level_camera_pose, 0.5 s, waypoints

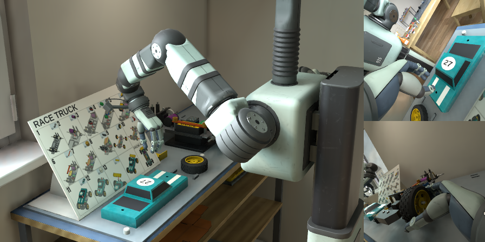R 178 692 1855, -52 17 -83, -85 -17 50, 81, tips 11 -14 102, 17 90 104, 3 85 106, -11 81 102. L -103 622 1471, 1 100 1, -72 -1 69, 24, tips 13 -21 104, 20 -57 106, 5 -57 106, -9 -34 55. Base. Camera 772, 0 35 94, 100 1 0
R545673714448517417415483550081t500500500i500500500m500500500r500500500 L474655618501600501428499569024t500500500i500500500m500500500r500500500 B500500500

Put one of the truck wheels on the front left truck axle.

R550671721448517416415483550081t501497497i500506497m501512495r500512499 L474655618500600501427499569024t501500500i500499500m500500499
